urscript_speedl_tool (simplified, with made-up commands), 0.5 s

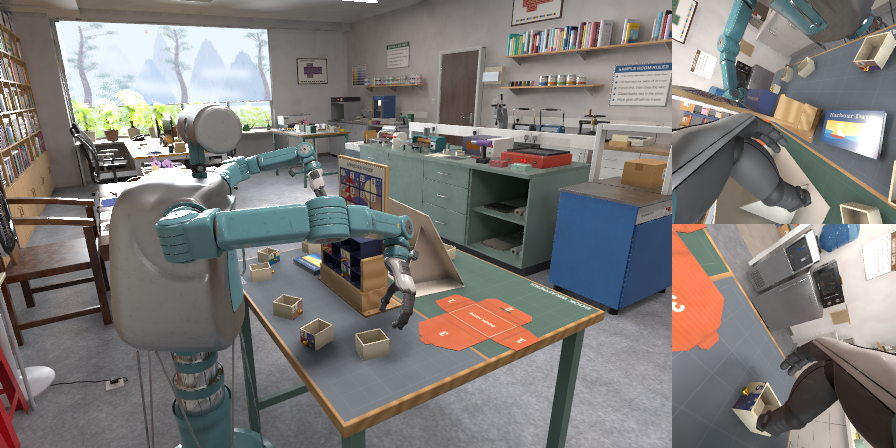R 122 534 924, -40 90 -14, 34 0 -94, 72, tips 15 4 125, 21 90 126, 4 91 126. L -52 414 1544, 34 94 6, -16 0 99, 68, tips 15 -5 124, 21 -88 125, 4 -88 125. Base. Camera 628, -1 30 95, 100 3 0

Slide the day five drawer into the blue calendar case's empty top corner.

right: speedl(in_tool([0.001, 0.000, 0.026, 0.00, -0.01, 0.02]), a=5)
right: rq_move(76)
right: set_thumb([0.001, 0.007, 0.000])
right: set_index([0.000, -0.004, 0.000])
right: set_middle([0.000, -0.011, 0.000])
left: speedl(in_tool([0.000, 0.000, 0.000, 0.00, 0.00, 0.00]), a=5)
left: rq_move(72)
left: set_thumb([0.000, 0.000, 0.000])
left: set_index([0.000, 0.000, 0.000])
left: set_middle([0.000, 0.000, 0.000])
set_base([0.000, 0.000, 0.000])
